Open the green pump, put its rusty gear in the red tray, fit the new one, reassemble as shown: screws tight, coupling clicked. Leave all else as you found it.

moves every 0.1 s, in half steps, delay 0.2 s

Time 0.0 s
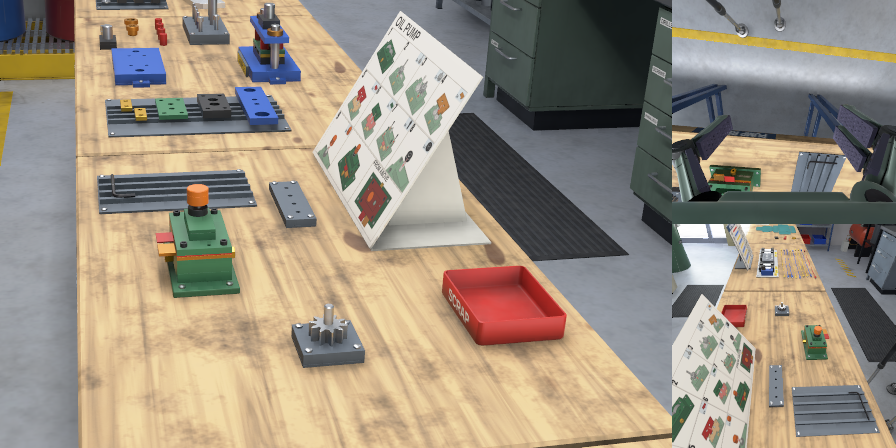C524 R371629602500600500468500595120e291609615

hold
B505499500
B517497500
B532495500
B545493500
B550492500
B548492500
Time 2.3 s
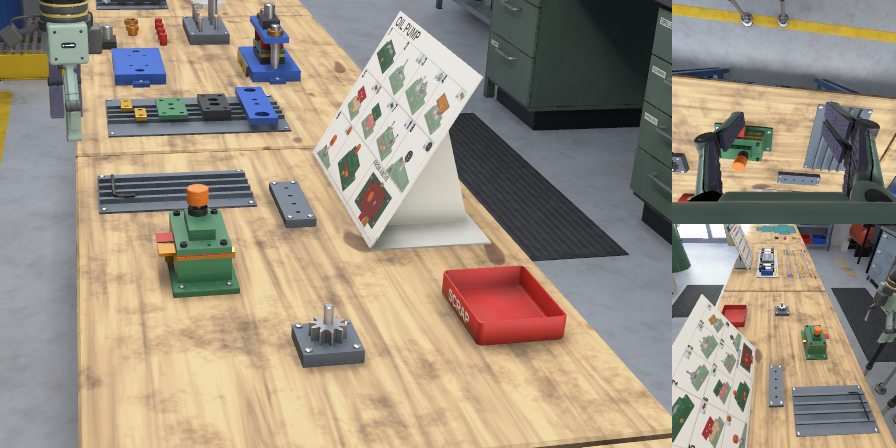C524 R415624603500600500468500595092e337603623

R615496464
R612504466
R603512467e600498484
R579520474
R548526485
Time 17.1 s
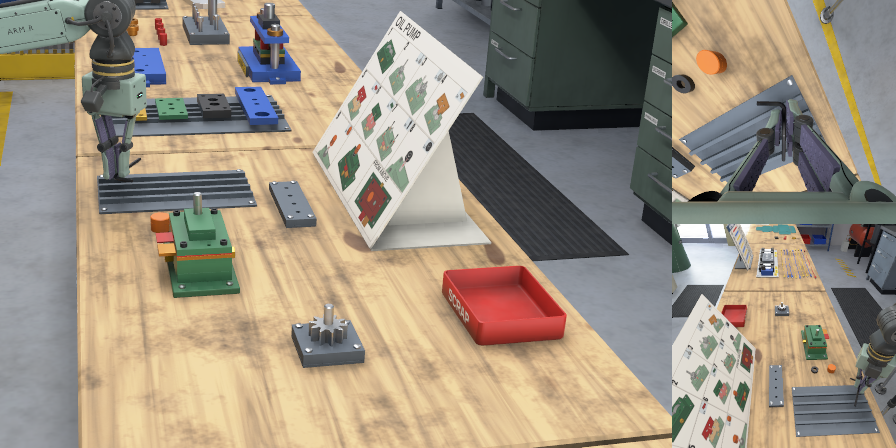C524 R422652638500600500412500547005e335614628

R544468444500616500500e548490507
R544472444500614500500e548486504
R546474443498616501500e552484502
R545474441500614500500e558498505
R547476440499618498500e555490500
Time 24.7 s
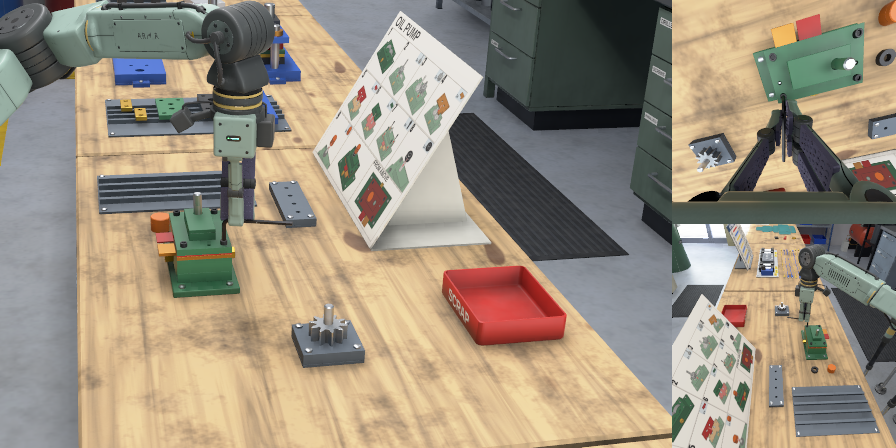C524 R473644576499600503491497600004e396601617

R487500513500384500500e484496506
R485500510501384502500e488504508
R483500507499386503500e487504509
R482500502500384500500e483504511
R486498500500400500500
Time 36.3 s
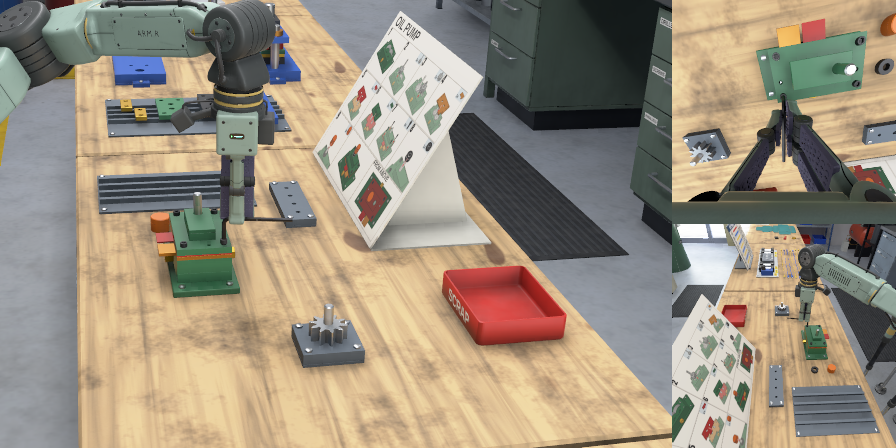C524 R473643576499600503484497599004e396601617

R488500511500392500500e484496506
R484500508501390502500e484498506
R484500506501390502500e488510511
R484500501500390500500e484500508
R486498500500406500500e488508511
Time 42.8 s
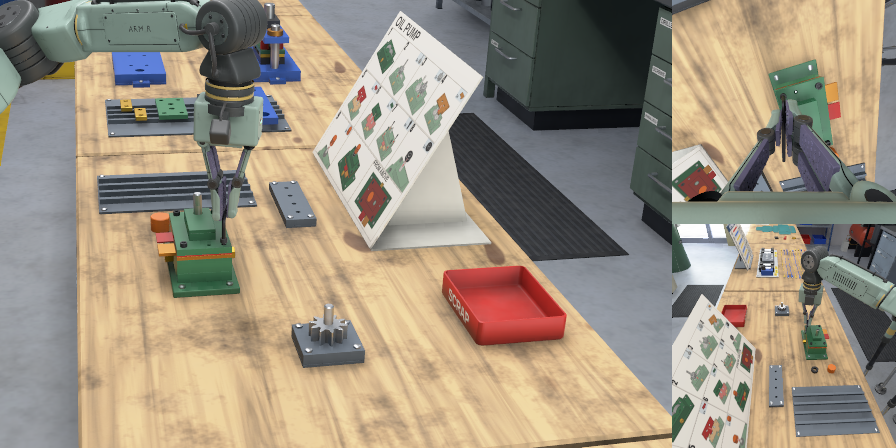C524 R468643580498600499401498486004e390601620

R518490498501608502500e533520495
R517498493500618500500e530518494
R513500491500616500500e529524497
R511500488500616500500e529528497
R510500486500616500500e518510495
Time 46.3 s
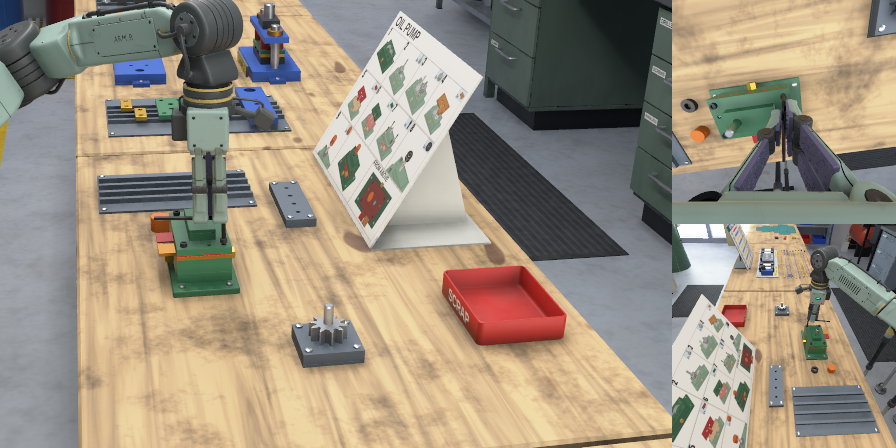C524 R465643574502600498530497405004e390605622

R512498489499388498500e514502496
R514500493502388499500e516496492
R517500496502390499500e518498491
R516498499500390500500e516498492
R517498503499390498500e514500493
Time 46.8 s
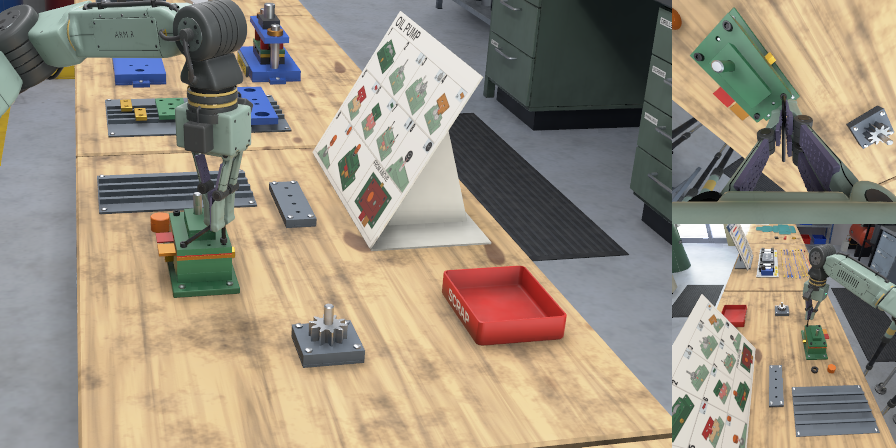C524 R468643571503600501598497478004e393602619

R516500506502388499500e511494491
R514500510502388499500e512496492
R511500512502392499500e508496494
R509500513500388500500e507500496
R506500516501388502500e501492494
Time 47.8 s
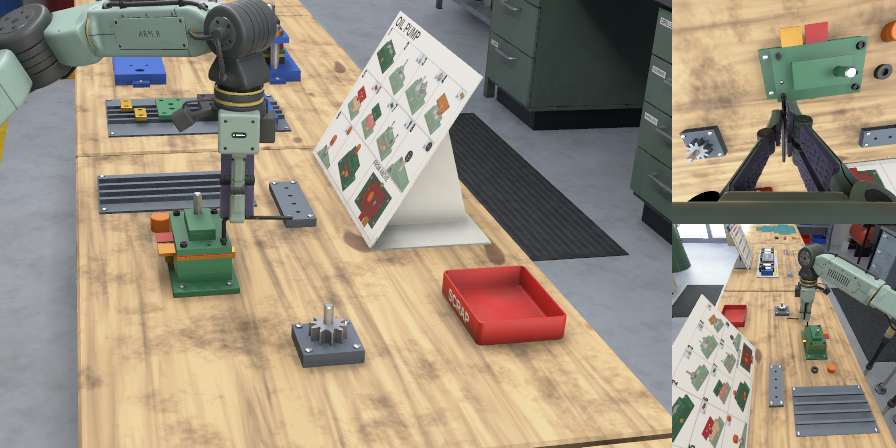C524 R473643577498600502479497598004e396601617

R488500511501390502500e489500505
R486500507500388500500e484502508
R483500504500390500500e481498508
R484500501501390502500e484500508
R487498499499406503500e487500506
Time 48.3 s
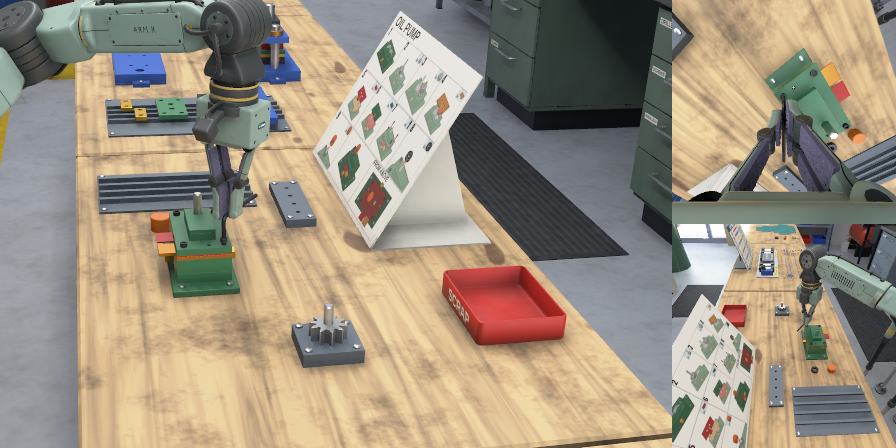C524 R470643580497600500405497531004e393601619

R498492501498484501500
R510484501500566500500
R512478499500582500500
R509476499499568498500e513500494
R508480497498582497500e511500495
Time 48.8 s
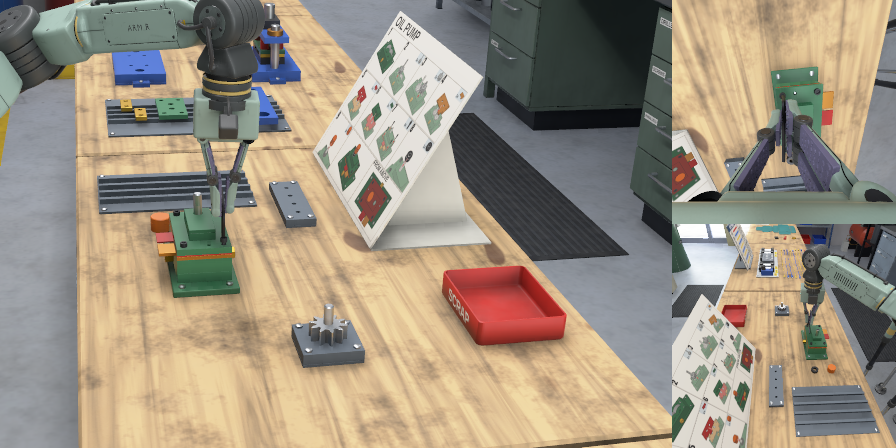C524 R469641580497600498400497496004e393604620

R507486493498606497500e521520498
R505492489496614498500e519518499
R500494486496616498500e511506498
R493492483498618497500e503498498
R489494481498616497500e500500500
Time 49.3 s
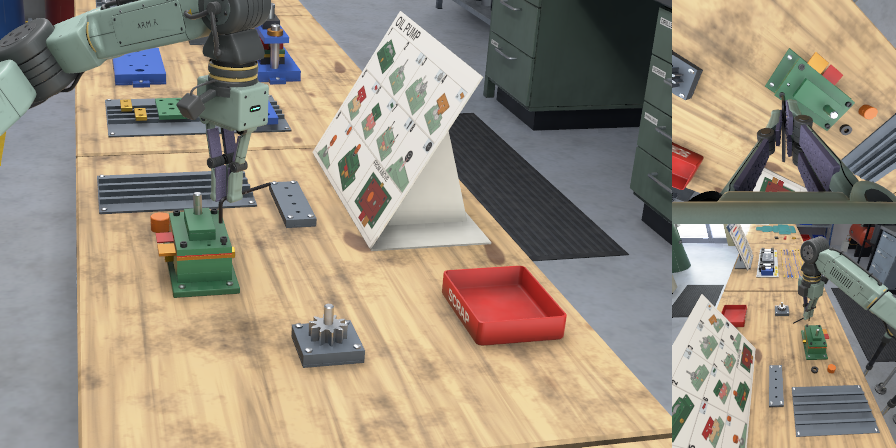C524 R471636578498600498442500582004e398607619

R485496481498616497500e498500501
R479498480498618497500e495502503
R475498481498616497500e488496503
R471500481499618498500e488504508
R470502487501616497500e487504509
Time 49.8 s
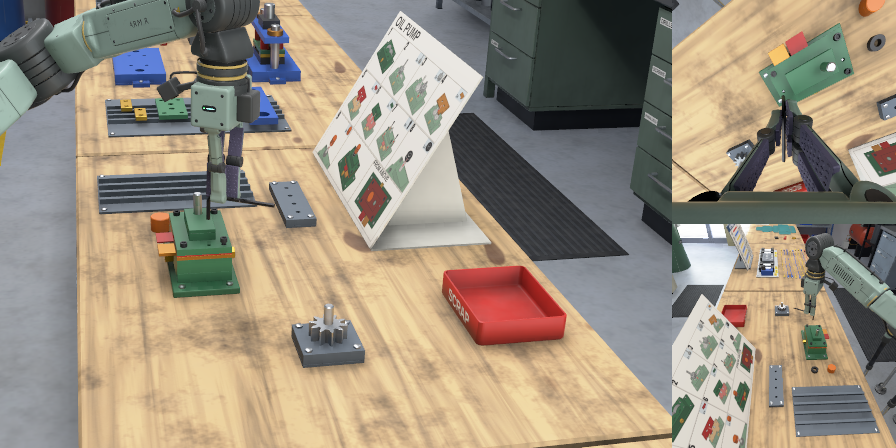C524 R467635573499600498537502593004e397607620

R469502489499618496500e478498510
R468504492498618497500e476502511
R468504495499616498500e479504512
R471506500501618497500e474502512
R473508503501620497500e472498512
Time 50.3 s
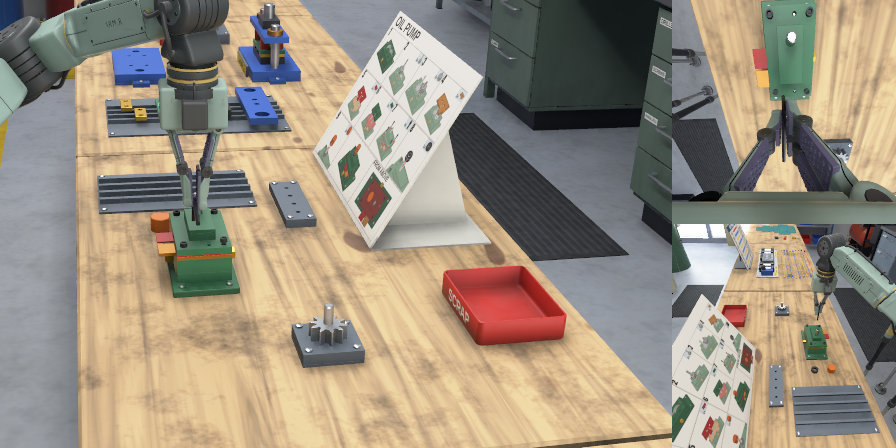C524 R459635570501600498600500507004e392608622

R477510508501616497500e477508513
R481510511499614496500e477512513
R488516511501592497500e481510511
R494520509501568497500e491516508
R498520504502536499500e494510506
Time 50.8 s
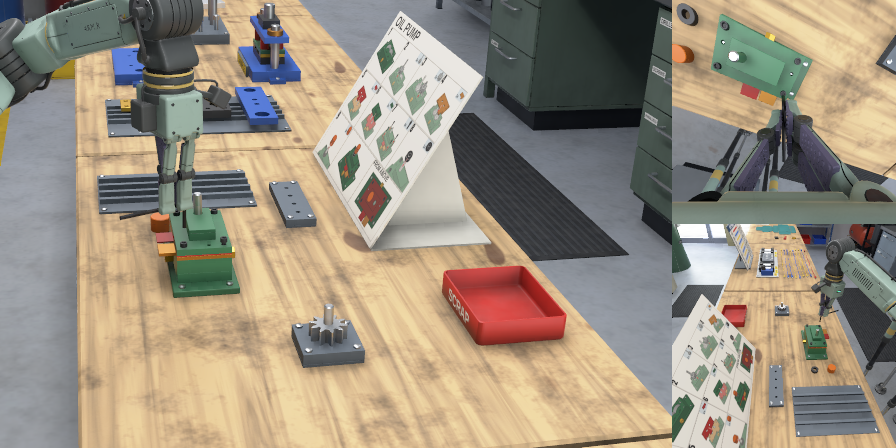C524 R452638571502600497543497410004e384610626

R501516502500514500500e491496501
R500514500e487486499
R500516500e486488500
R500512500
hold
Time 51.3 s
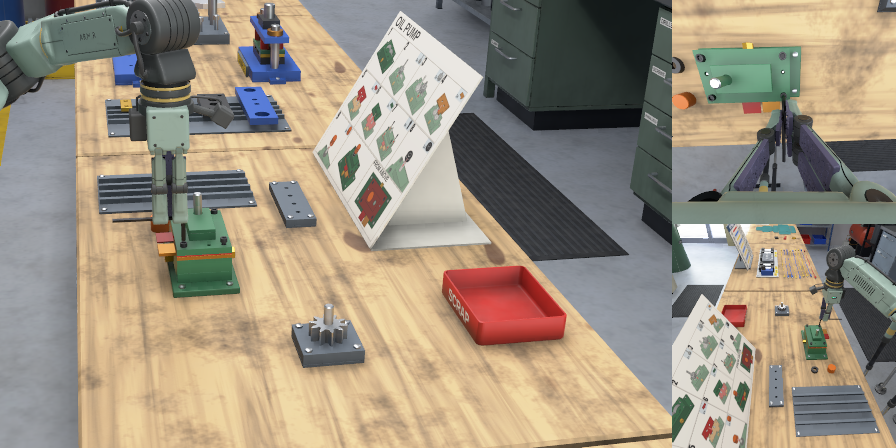C524 R451643572502600497520497402004e382609626

hold
R503500493500454500500e492474491
R506498487501410502500
R508498487501392502500e497464485
R511498488502390499500e509486492
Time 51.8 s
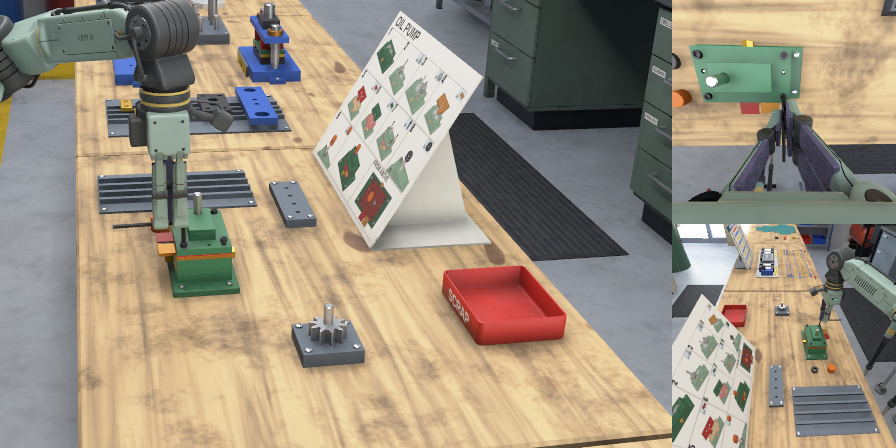C524 R452644571502600498542497409004e380604624

R513500491501392497500e514496493
R516498494499394498500e517500493
R516498499500394500500e521506496
R516500502502392499500e517498493
R515500504502392499500e513494494
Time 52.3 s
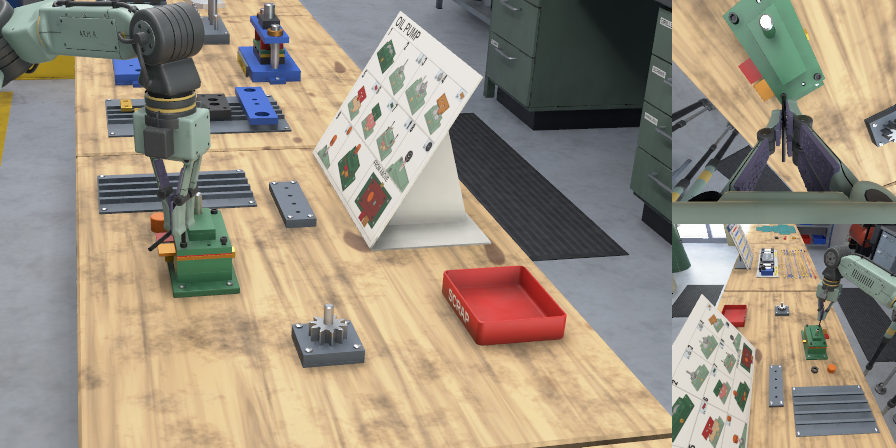C524 R455644568503600500597497478004e383602623

R514500507502394499500e513498494
R512500511500394500500e508496494
R511500512502392499500e508502497
R507500514502392499500e501492494
R506500516501394502500e501496497
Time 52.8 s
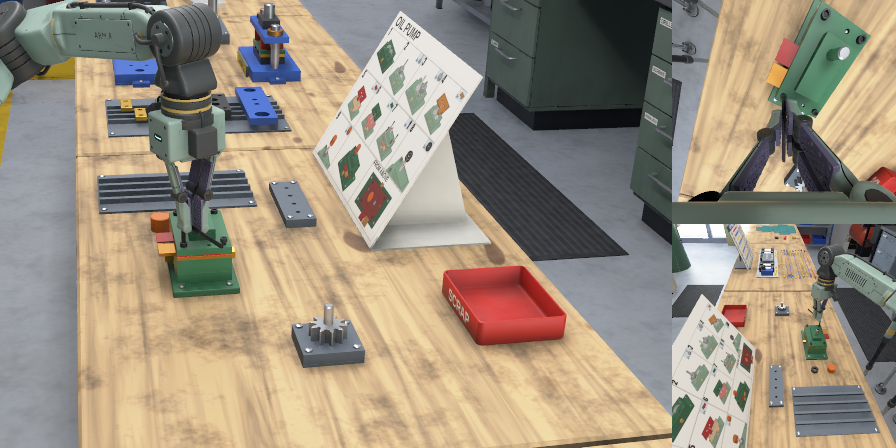C524 R459644569501600502570498571004e387602621

R501500516501392502500e494492499
R498500516500394500500e494498502
R494500516502394499500e491500504
R493500514501396502500e492504506
R489500512501392502500e485496503
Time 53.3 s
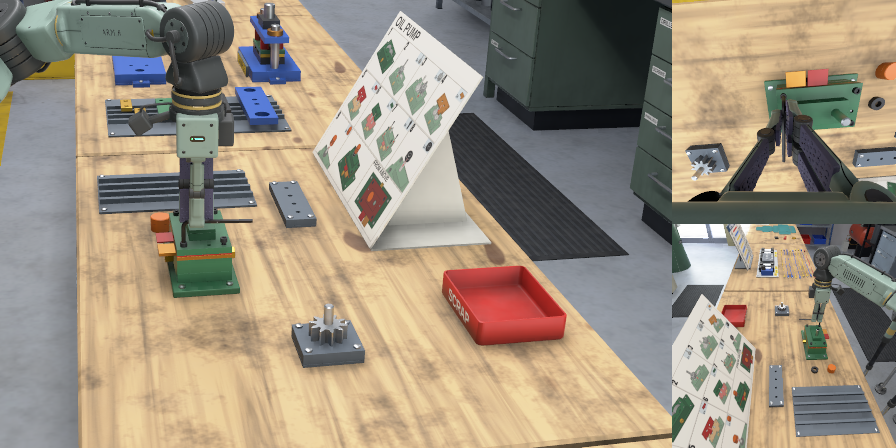C524 R460644574498600502467498594004e386601621

R489498509500406500500e487504506
R498492501500486500500
R507484493499572503500e527520501
R510488486501608502500e533524499
R509498484502616499500e534534501
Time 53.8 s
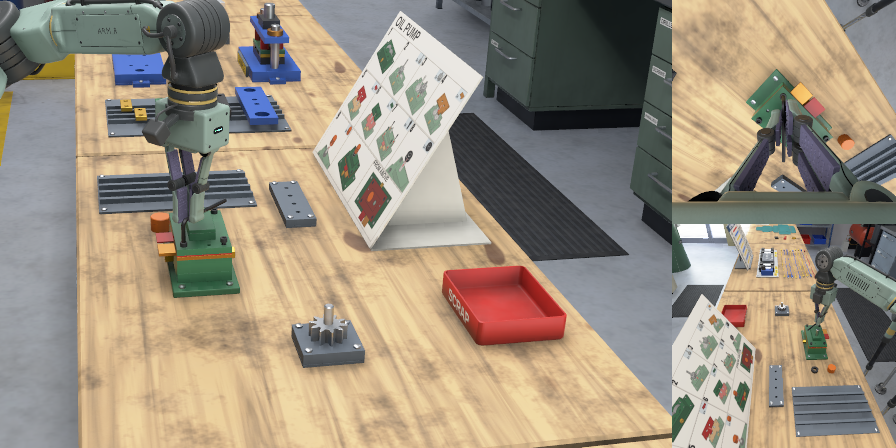C524 R458643576498600501418498558004e385603622

R505502482500618500500e519518499
R501500483500618500500e512508499
R495498482500618500500e502498499
R493500486500618500500e504508502
R489500488500616500500e497504502
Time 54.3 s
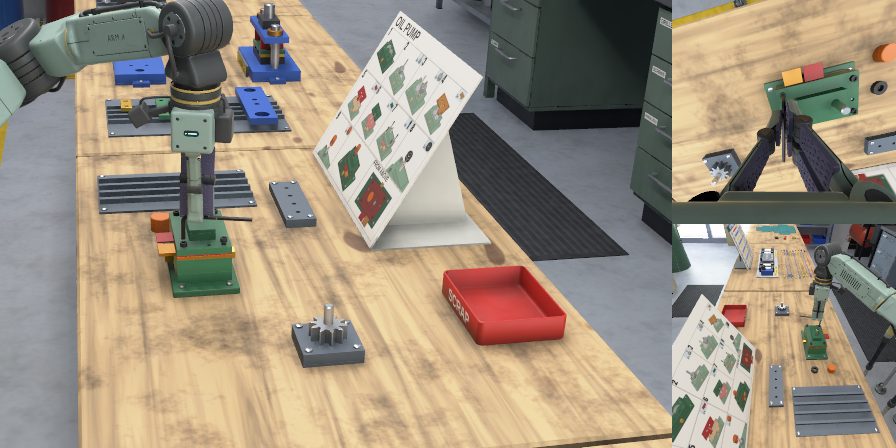C524 R460641571500600503524497597004e392608622

R488500489500618500500e488496503
R484500491500618500500e490506507
R482500495500618500500e487506509
R484502501500618500500e481502508
R483500504498616501500e484506508
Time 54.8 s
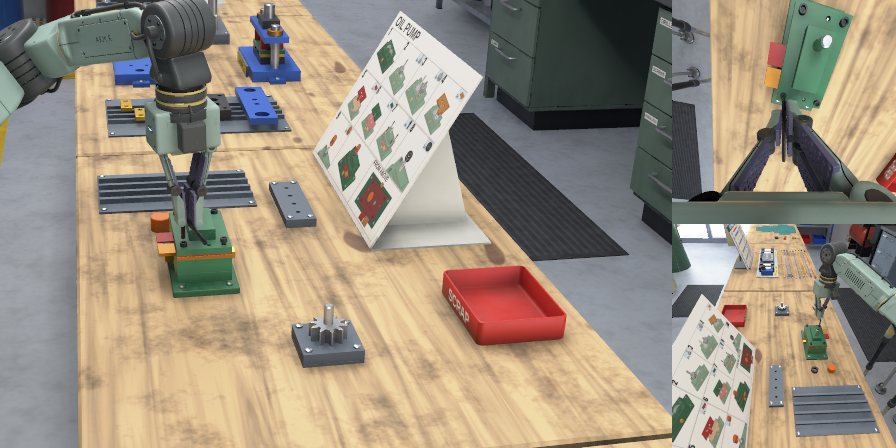C524 R457641568503600502594497533004e391609623

R484498506498616501500e487510509
R487500509500618500500e492520510
R489500512502614499500e491514508
R491500516500612500500e482496505
R496500515501600502500e477480501
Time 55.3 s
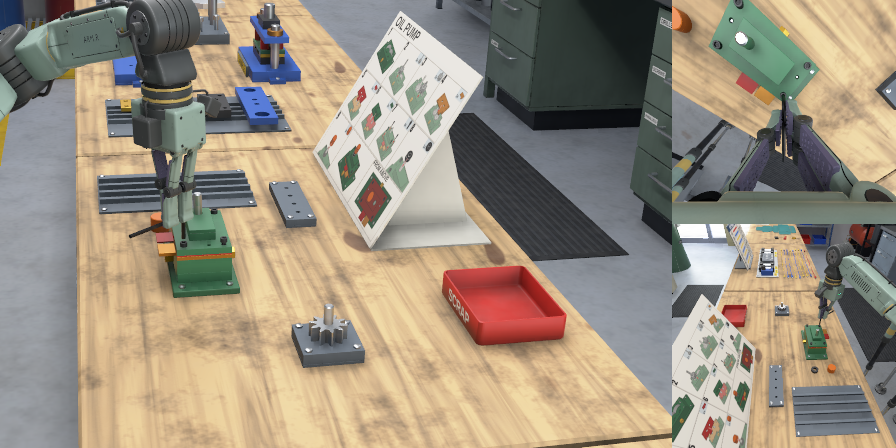C524 R452642570503600498563497423004e386613626

R499500513500582500500e488492501
R500502507500556500500e498508504
R501504504500528500500
R501510502502512499500
R500514500
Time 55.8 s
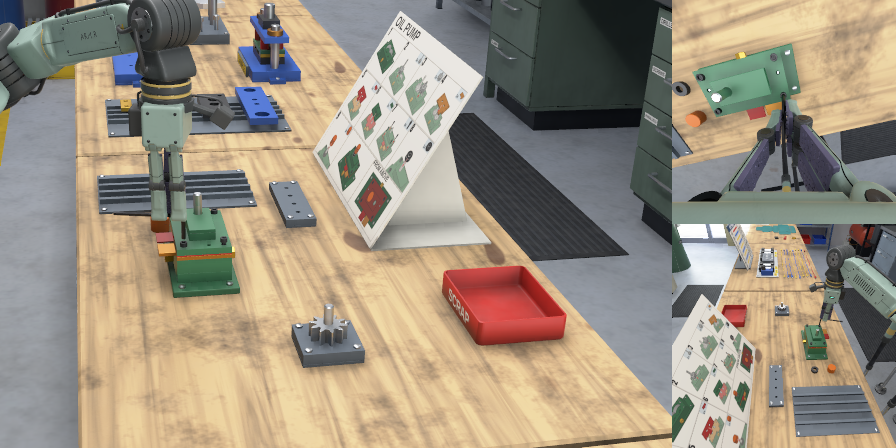C524 R451642573501600497496497400004e383611627

R499512498
hold
hold
R501500494501450502500e488470493
R503500486501402502500e479440483
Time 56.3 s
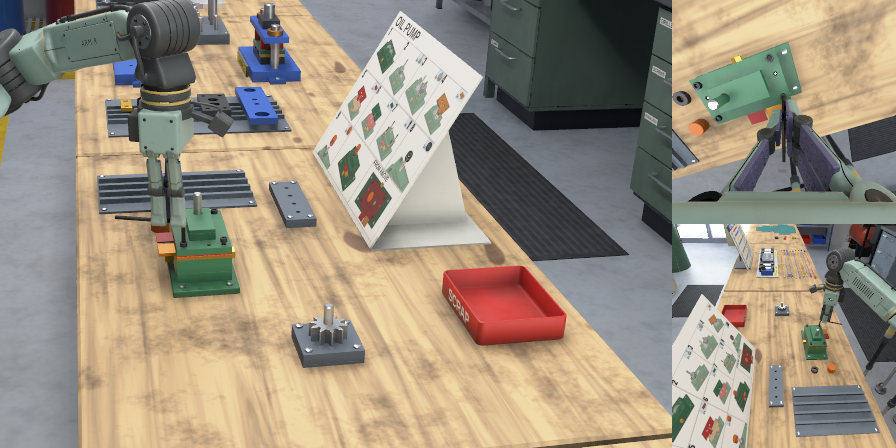C524 R451644573502600497490498401004e384613627

R505498482501384502500e477430477
R509498484500384500500e489452481
R511500488501386497500e513494494
R513500491502384499500e521502496
R516498494500386500500e517496493
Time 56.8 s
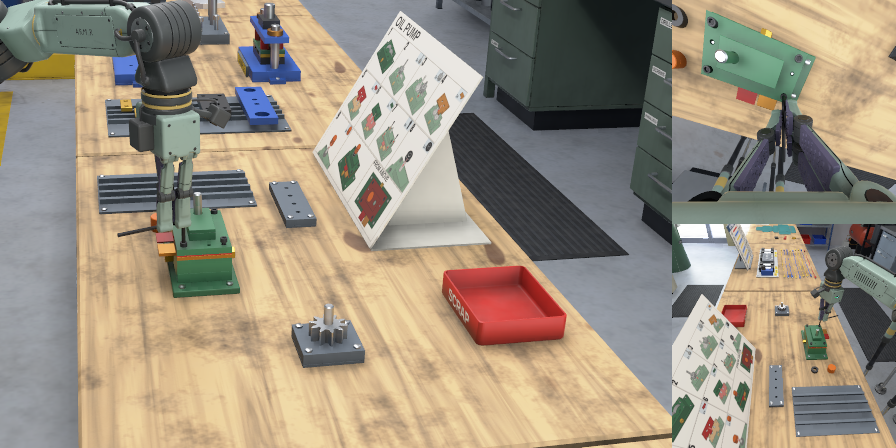C524 R453644569502600500572499431004e382602623

R518498498499384498500e517500493
R517500501501384497500e516502494
R516500506502386499500e513496494
R516500509500384500500e514500496
R512500511500386500500e507498496
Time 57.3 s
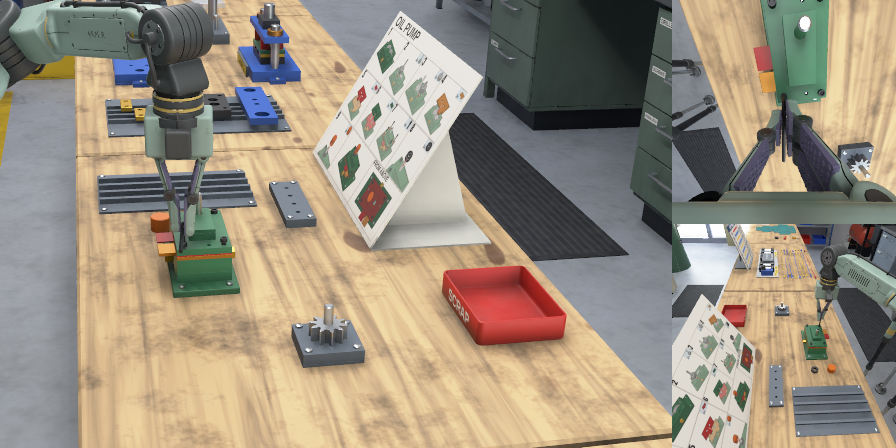C524 R457644568501600501595498532004e387601621

R509500513502386499500e502496496
R506500516503386501500e502500499
R502500518501384502500e494494499
R499500517500384500500e494500502
R495500518500386500500e488498503
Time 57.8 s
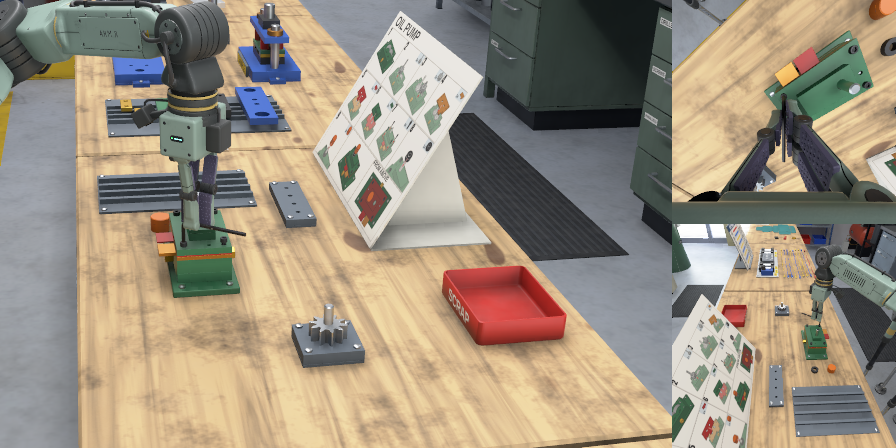C524 R460644571500600502526498596004e388601621

R492500517501384502500e489500505
R489500512501388502500e487500506
R489498509500402500500e487502506
R498490501500482500500
R507484493501568502500e527522501
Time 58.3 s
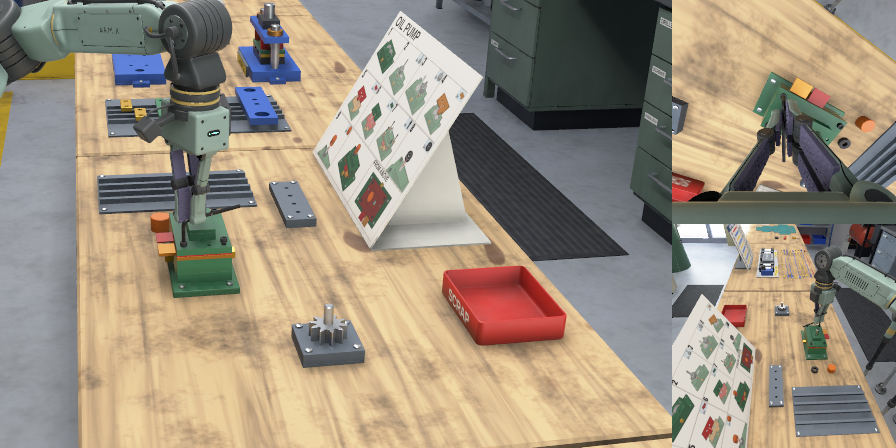C524 R459644576498600500426498568004e384601622

R510490486501608502500e533524499
R509498484500618500500e534532501
R505500482500618500500e526526499
R501502483500616500500e515512497
R496500483500616500500e503498498
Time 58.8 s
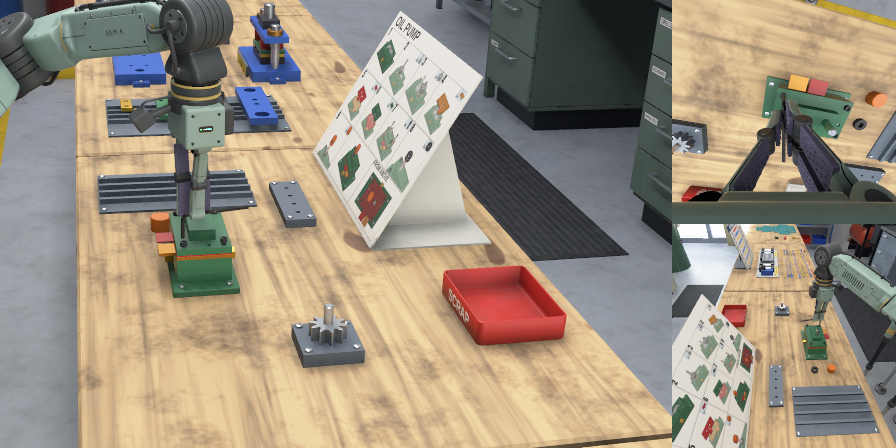C524 R460641574498600501469498595004e390607623

R493500486500618500500e503502501
R490500485500616500500e497500502
R487500487500618500500e495504503
R486498493500616500500e492504506
R483500497500620500500e484498506
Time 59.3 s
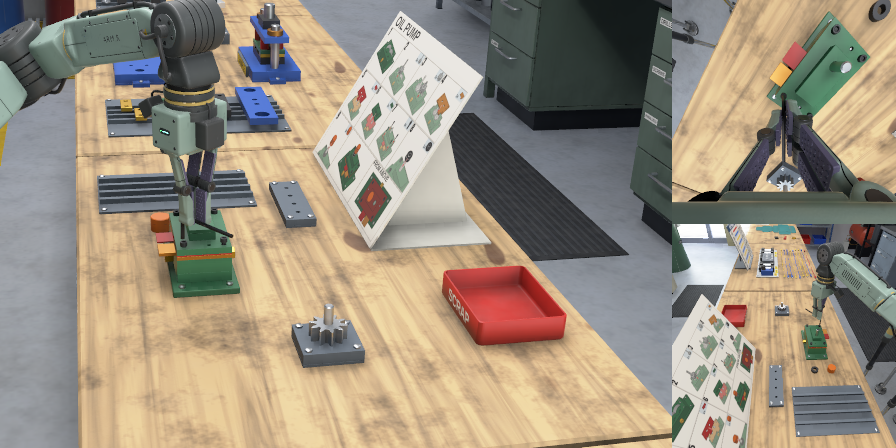C524 R458642569500600502572498570004e392609623

R483500499500616500500e482496505
R482500502500618500500e487510509
R484500508500620500500e485510510
R488500511501618502500e492516510
R489500512501614502500e490510507
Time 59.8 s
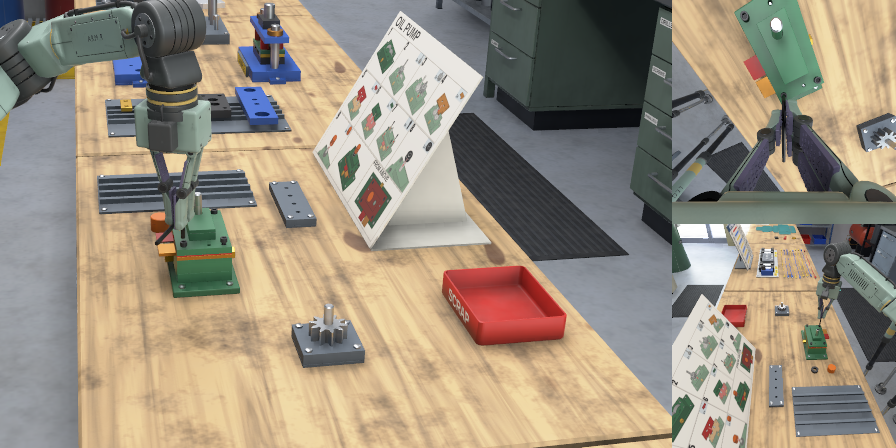C524 R454641568503600501594498467004e388610624

R493500514500612500500e487506506
R494500513500600500500e475482502
R498500511500584500500e481484501
R498502508500556500500e496500501
R501504504500528500500
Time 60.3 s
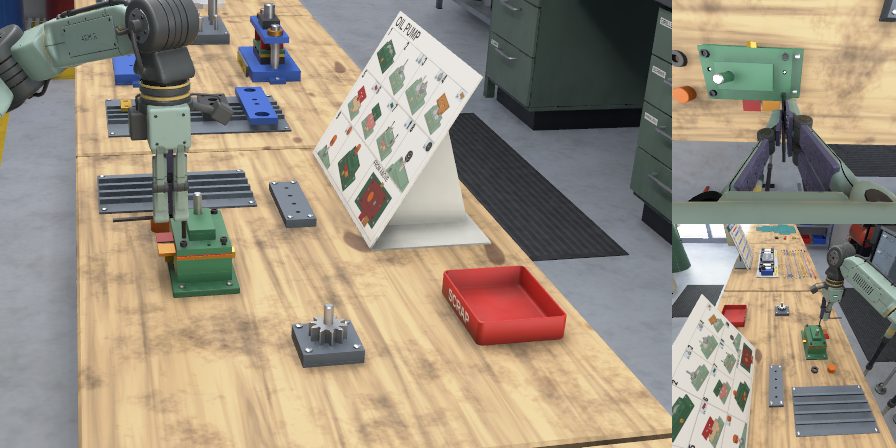C524 R451641572502600499511499401004e383610626

R501510502500510500500
R500514500
R500512500
hold
hold
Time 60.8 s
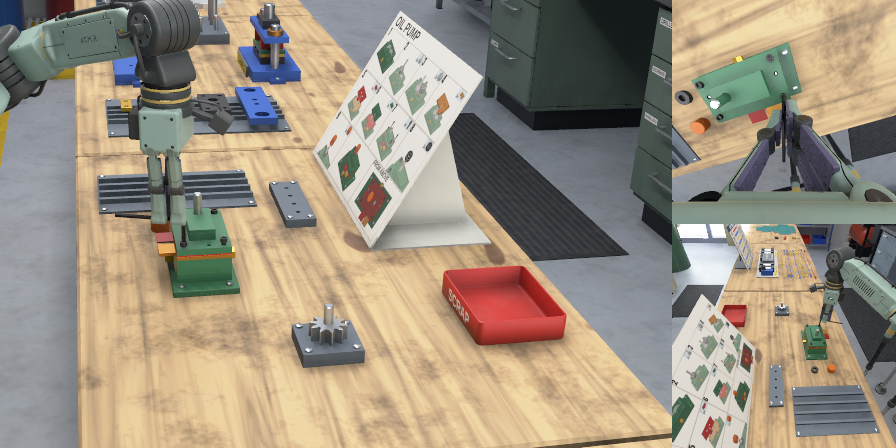C524 R451644573501600498490498400004e383612627

R501500494501452502500e490472492
R503498486501402502500e482444483
R506498484500386500500e480436477
R507498486499386498500e493462483
R511498488501386497500e512492492
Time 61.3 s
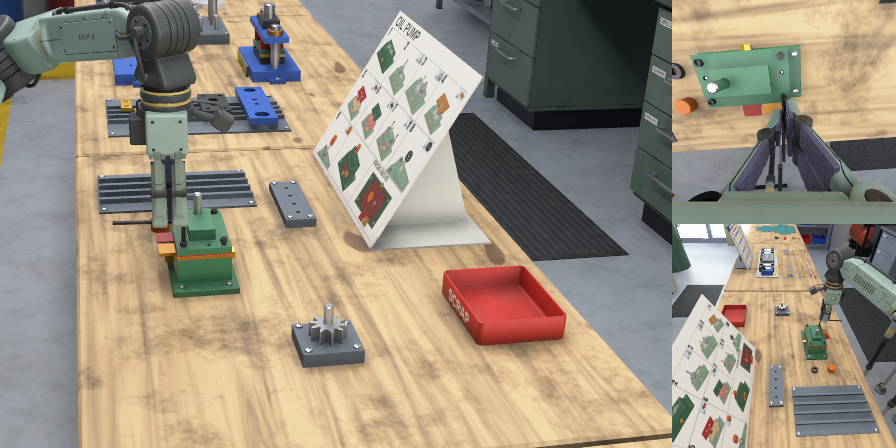C524 R451644571501600499526499403004e382606625

R515498490500384500500e524506496
R517498493500384500500e520500494
R518500498502386499500e517498493
R516500502502386499500e517502496
R516500506501386497500e508494494
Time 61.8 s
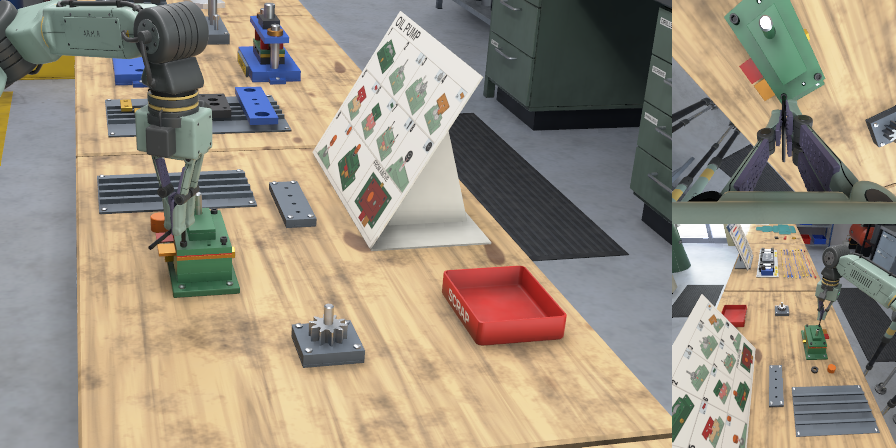C524 R455643568501600501598499479004e384602622

R516500509502386499500e507496496
R512500511500386500500e511504498
R510500515500384500500e502496496
R506500516502386499500e500500500
R502500518503384501500e496496501
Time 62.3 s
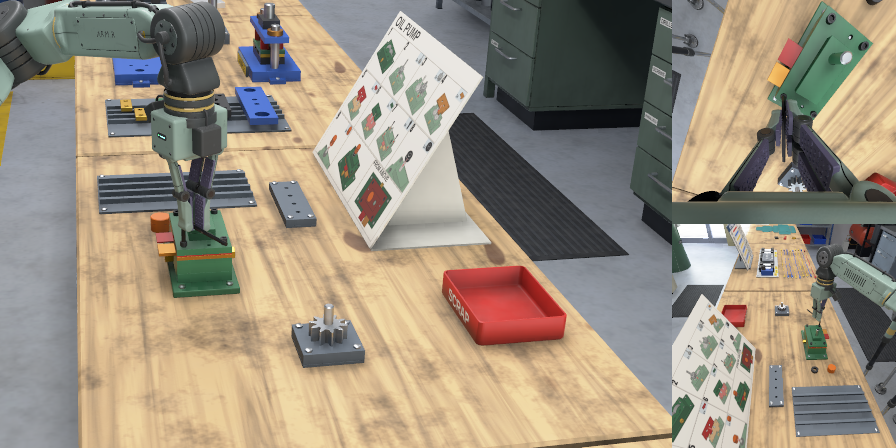C524 R459643570500600501556499583004e388601621

R499500517501384502500e494498502
R497500517500384500500e491502504
R491500516500384500500e486500504
R489500512500386500500e484500506
R489498509501402502500e486498504
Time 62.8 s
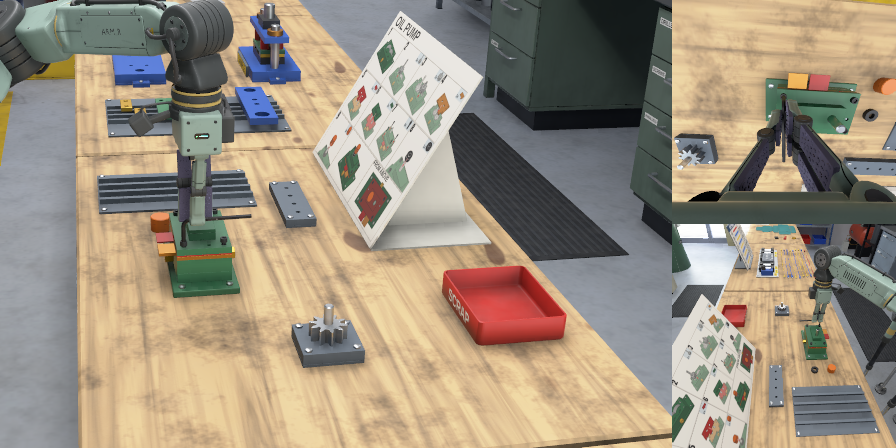C524 R460643574499600501461499592004e386602621

R498492501501480502500e507508503
R507484493500568500500e526518499
R510488486500610500500e533526499
R509498484501618502500e534532501
R503502483501616502500e526524499
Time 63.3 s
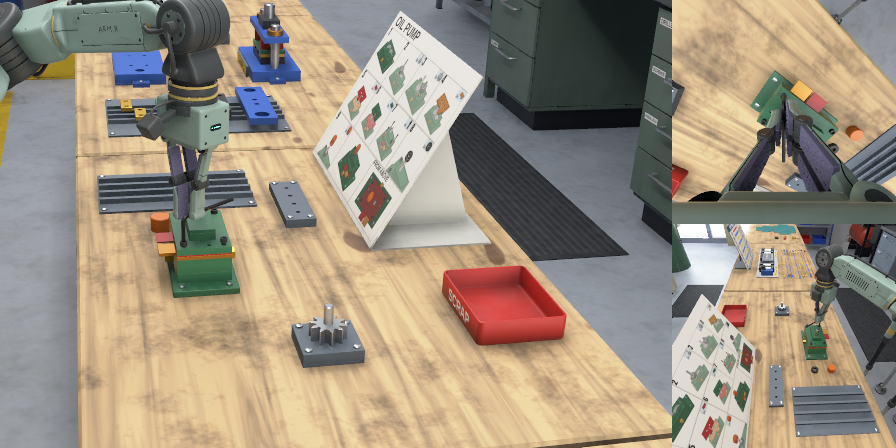C524 R459642576498600500430499572004e386603622

R501500483500616500500e516512499
R496500483500616500500e509506499
R494500484500620500500e506508501
R491500487500616500500e497502502
R488500489500616500500e492498503
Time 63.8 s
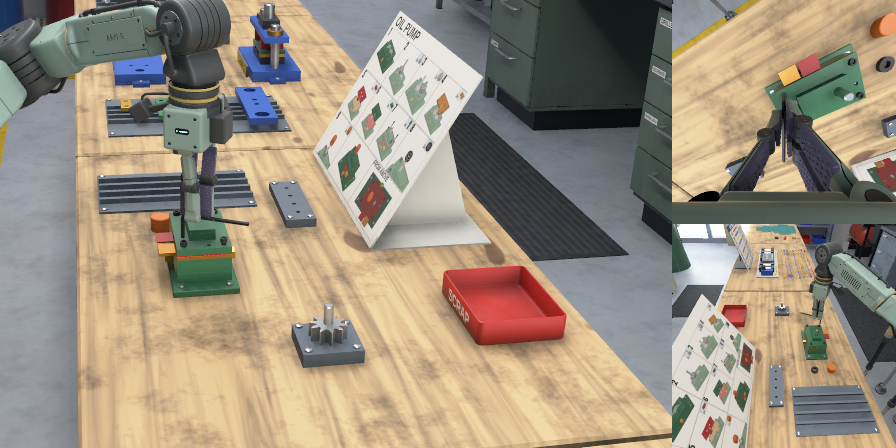C524 R459641571500600502544498590004e393609623

R484500491500618500500e489500505
R482500495498616501500e486502507
R483500499498618501500e487508509
R483500504500618500500e484504508
R484500508500620500500e478498507
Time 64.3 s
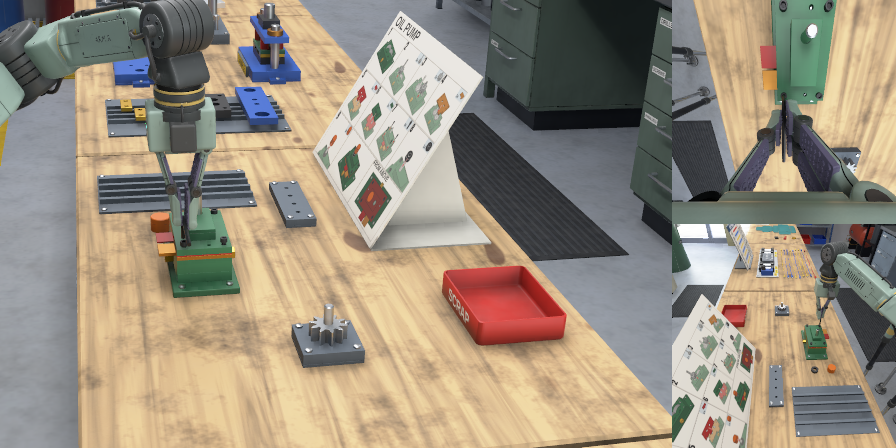C524 R455641568502600501600498501004e390610624

R487498509500618500500e487510509
R489500512500616500500e488510508
R493502514500612500500e487506506
R494500513500600500500e485496503
R498500511500584500500e484488501
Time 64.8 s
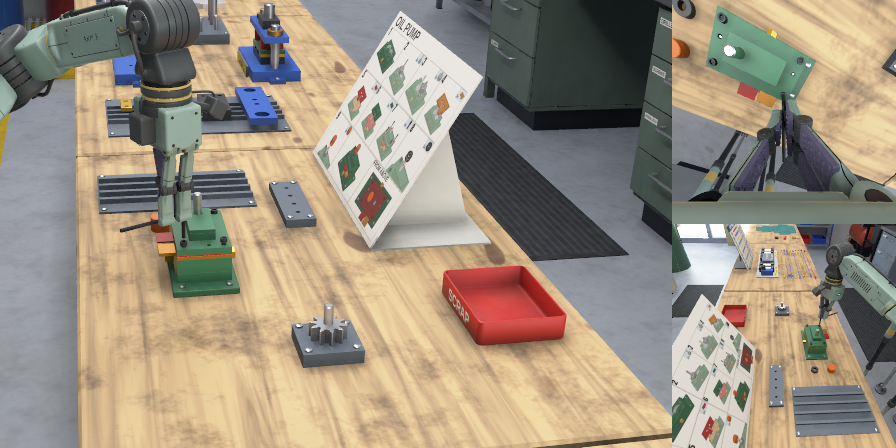C524 R452641570502600499554498416004e386611626

R498500508500554500500e491494501
R499502506500530500500
R501510502
R502516499
R500512500502502499500
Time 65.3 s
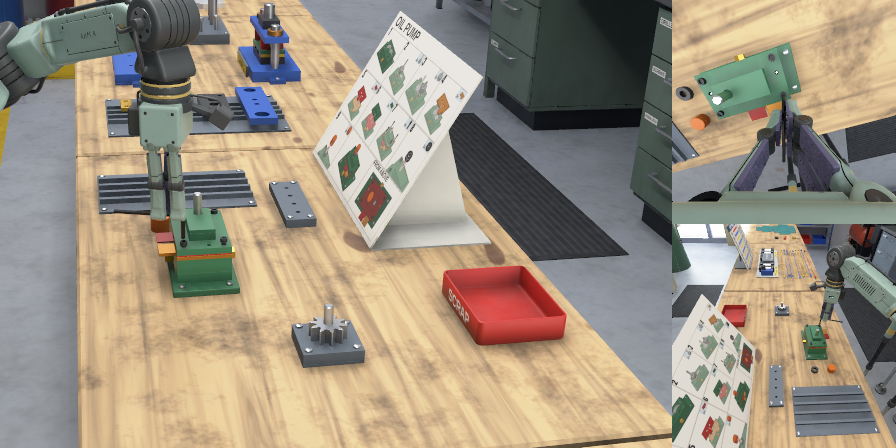C524 R451642573501600498492498400004e383611627

hold
R500504500500500500500
hold
R500502500499494503500
R501502494498456501500e490472492
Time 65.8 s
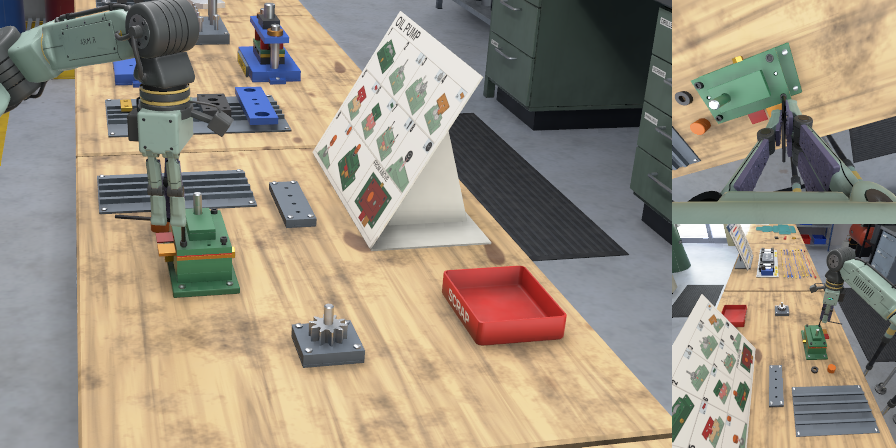C524 R451643573502600498490499400004e383612627

R501500487500410500500e478448486
R504498485500388500500e478436478
R507498486500386500500e493460483
R511500488500386500500e516494492
R515500490500384500500e523504494
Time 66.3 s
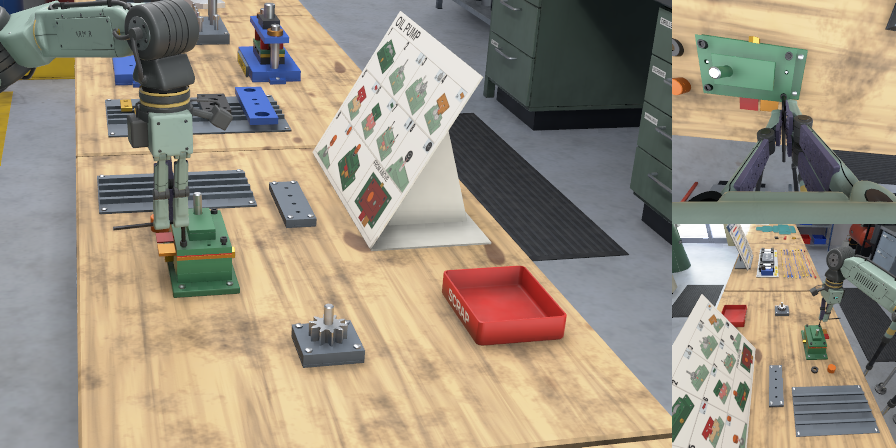C524 R452643570502600499554498416004e380601623

R516500494499386498500e516496492
R517500496501384497500e516498494
R517500501502386499500e518502495
R518500505500386500500e514496493
R516500509500386500500e509500496
